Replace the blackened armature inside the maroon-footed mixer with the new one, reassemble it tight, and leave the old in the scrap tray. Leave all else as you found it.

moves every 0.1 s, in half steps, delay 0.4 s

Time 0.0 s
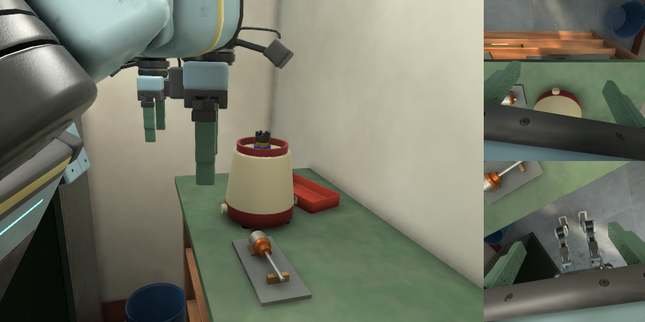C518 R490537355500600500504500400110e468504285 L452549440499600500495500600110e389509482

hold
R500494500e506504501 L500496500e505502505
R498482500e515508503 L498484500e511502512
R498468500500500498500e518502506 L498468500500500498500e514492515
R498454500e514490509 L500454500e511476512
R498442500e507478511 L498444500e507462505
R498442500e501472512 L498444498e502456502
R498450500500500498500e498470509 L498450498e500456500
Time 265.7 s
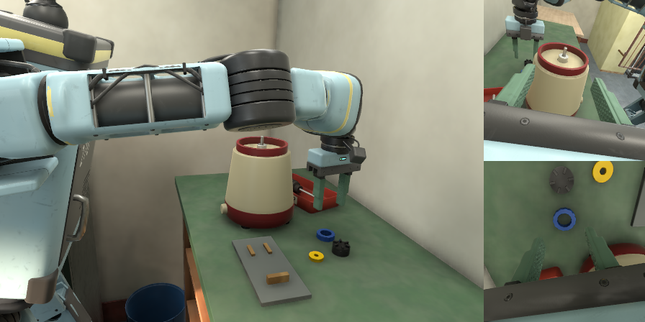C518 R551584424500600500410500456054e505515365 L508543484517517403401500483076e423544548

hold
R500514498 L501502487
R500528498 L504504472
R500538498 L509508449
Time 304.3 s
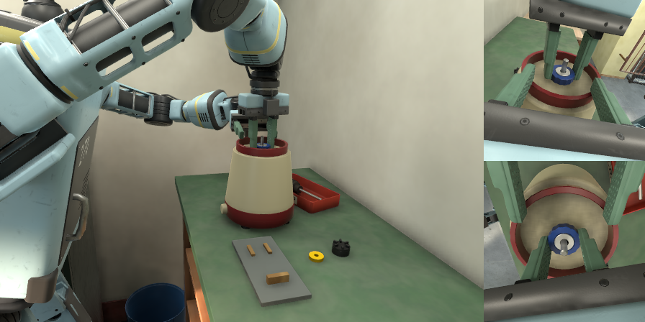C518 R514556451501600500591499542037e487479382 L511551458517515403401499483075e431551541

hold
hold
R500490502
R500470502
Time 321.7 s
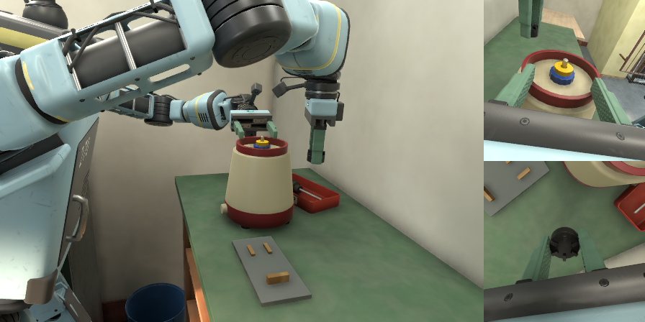C518 R538553425500600500506500600035e500491359 L511551458517515403401499483075e431551542

R429468567500482502500
R444476553500486500500
R465484535500490500500
R485492516
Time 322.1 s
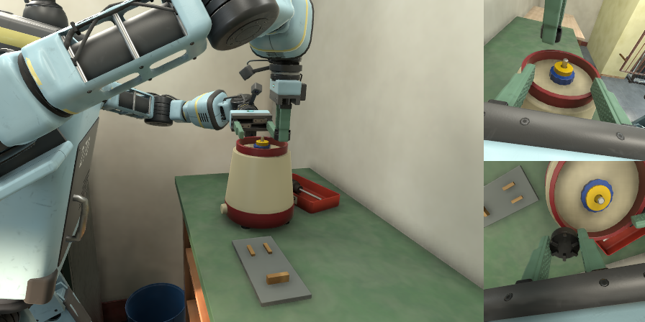C518 R522546440500600500492500600035e496486367 L511551458517515403401499483075e431551542

R497498505
hold
hold
R509512502
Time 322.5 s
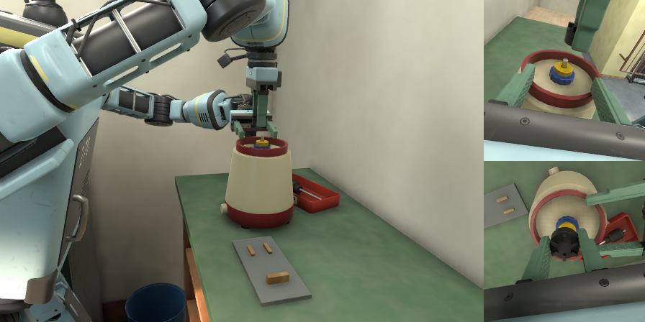C518 R511541450500600500482500598035e492483376 L511551458517515403401499483075e431551542

R515524503
R517530502
R516528500
R510526500
R504522501
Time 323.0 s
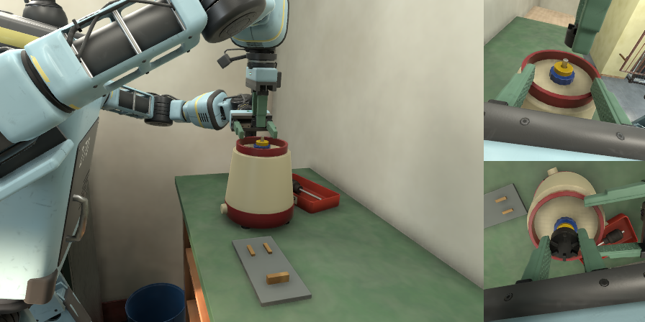C518 R512543450500600500482500598035e492483376 L511551458517515403401499483075e431551542

R502518500
R502518500
R502518500
R502518500
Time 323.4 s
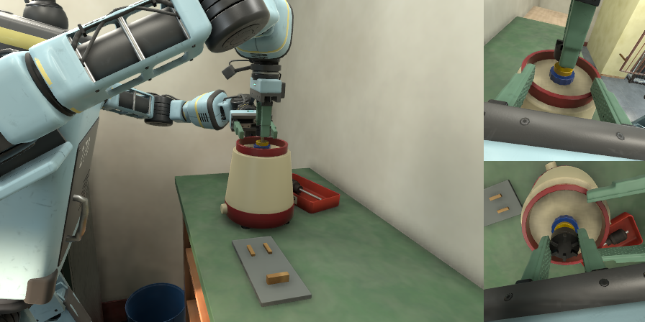C518 R514548450500600500482500598035e494487377 L511551458517515403401499483075e431551542

hold
R502508500
hold
hold
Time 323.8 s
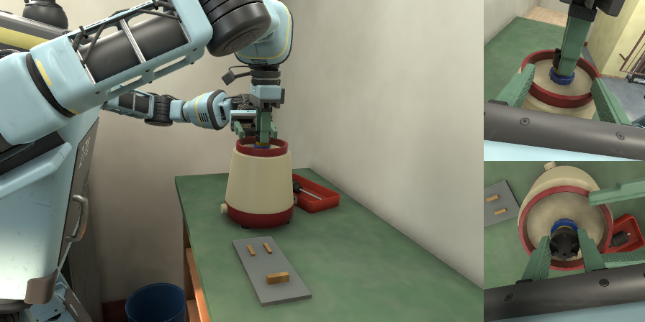C518 R514551451500600500482500598035e495488377 L511551458517515403401499483075e431551542

R502512500
R502516500
hold
hold
R502512500
R502506500e496494499
R502500500
R502496500
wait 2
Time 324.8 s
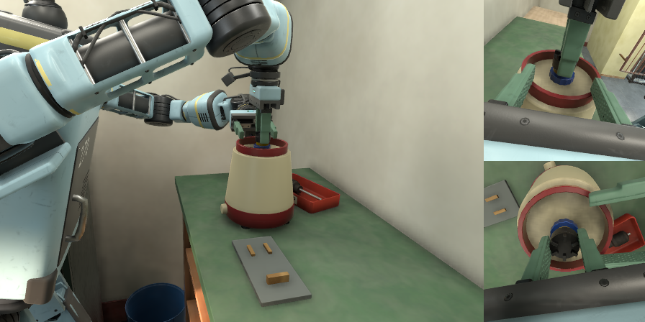C518 R514551451500600500482500598035e495488377 L511551458517515403401499483075e431551542

hold
R502502500
R502506500
R502510500
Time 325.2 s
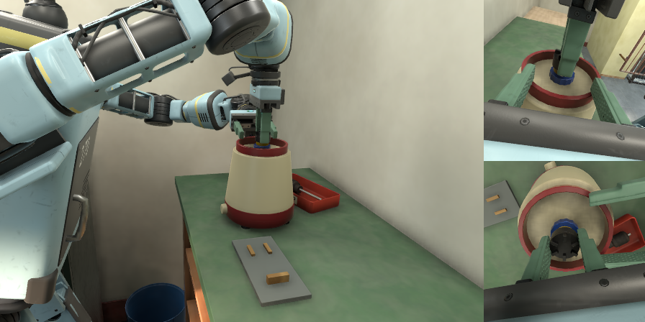C518 R514551450500600500482500598035e494487377 L511551458517515403401499483075e431551542

R502512500
R502508500
R502504500500500500516 L500516500
L499504506
R502502502 L495490515
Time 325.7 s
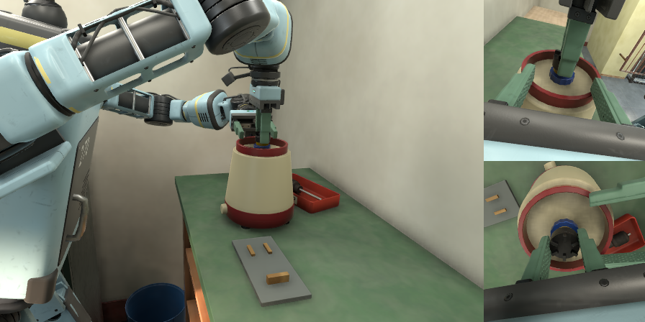C518 R514551450500600500482500598035e494487377 L511551458517516403401499483075e431551542

L486472540
L476460567
L466464585
L460472595
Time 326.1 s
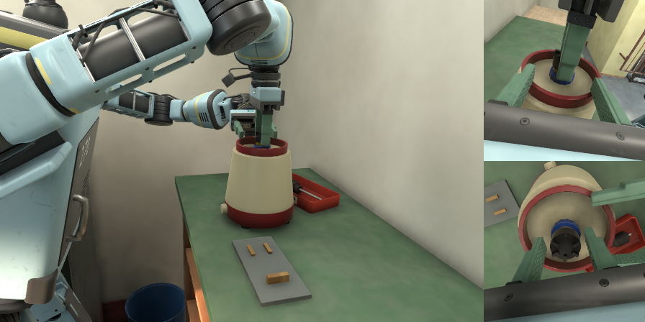C518 R514552450500600500482500598051e494487377 L511550459516516403401499483076e431551542

L460476597
R500498500 L462476595e450474525
R500482500 L469482574e461478519
R499462494 L478488550e475486510
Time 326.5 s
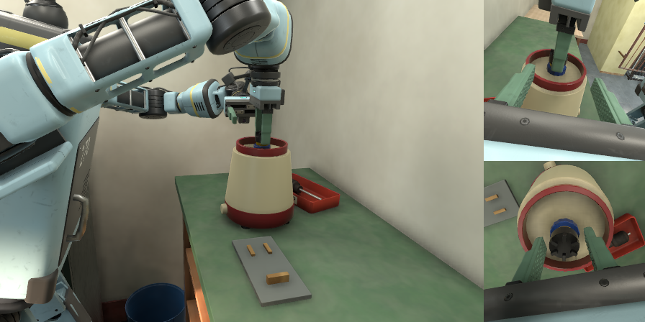C518 R514552451500600500482500598051e494487377 L505543474517518403401500483076e424546547

R488452472 L491494523e491494504
R476450448
R465456428
R461454417
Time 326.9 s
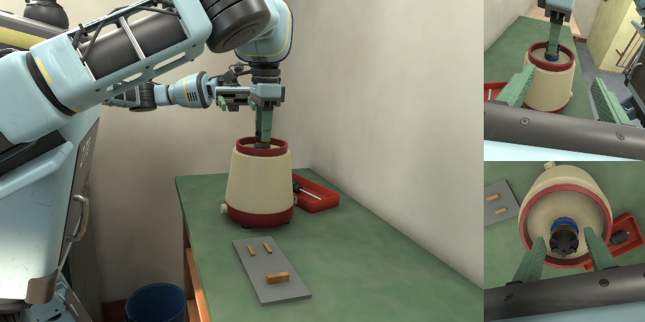C518 R514549451500600500482500598051e494487377 L498538492517518403401500483076e414541553

R458460413
R456462413
R459462415
R461464418 L500502500
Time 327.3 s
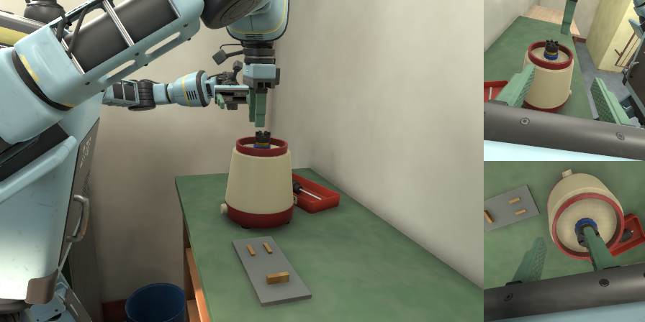C518 R508538439501600500482500598051e493479366 L498538493516518403401500483076e412541553

R470472437
R478482458e481486461
R489492480e490492482
hold
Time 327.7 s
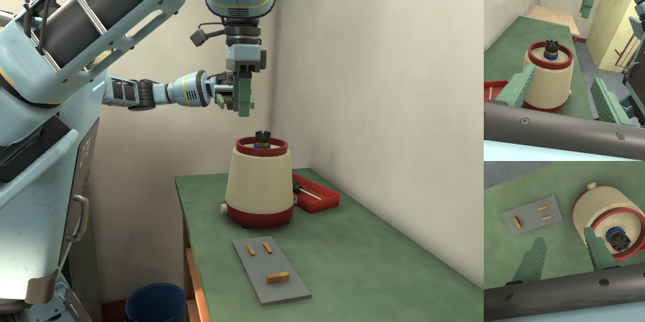C518 R499530420501600501482500598051e489473346 L498538493516518403401500483076e412540553

hold
hold
hold
hold
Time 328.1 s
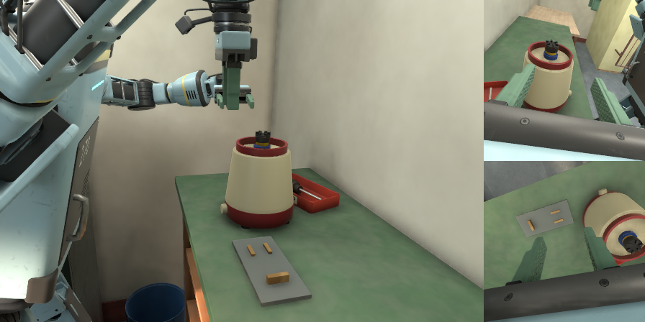C518 R495526412500600500482500598051e485470336 L497538493517518403401500483076e412540553

hold
hold
hold
hold
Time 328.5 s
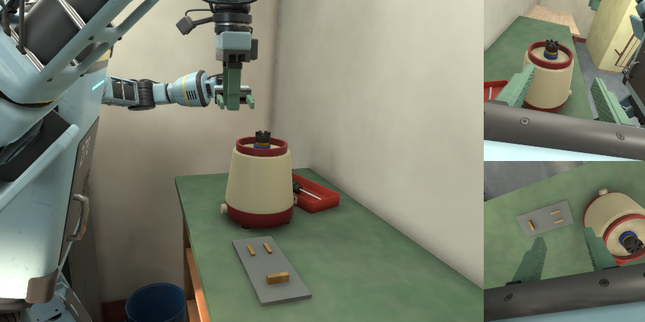C518 R495526413500600500482500598051e486470336 L498538493516518403401499483076e412540553

hold
hold
hold
hold
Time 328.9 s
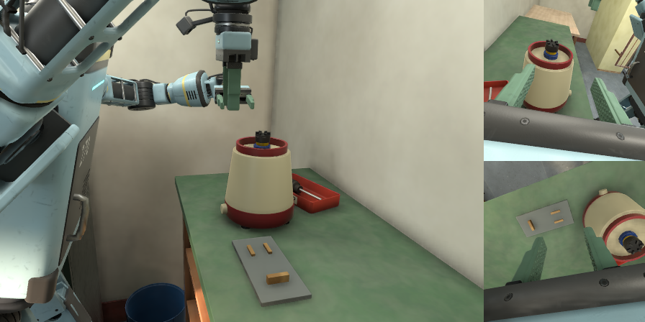C518 R495526413500600500482500598051e486470336 L498538493516518403401499483076e412540553

hold
hold
hold
hold
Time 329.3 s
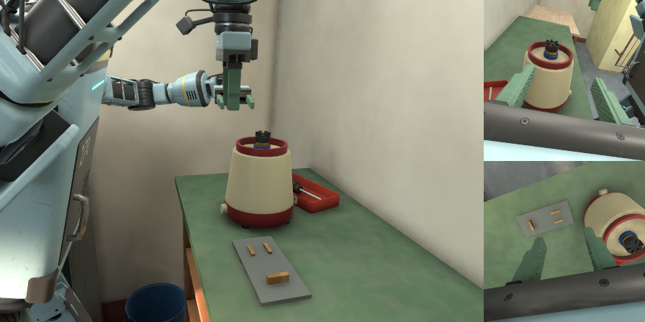C518 R495526413500600500482500598051e486470336 L498538493516518403401499483076e412540553

done
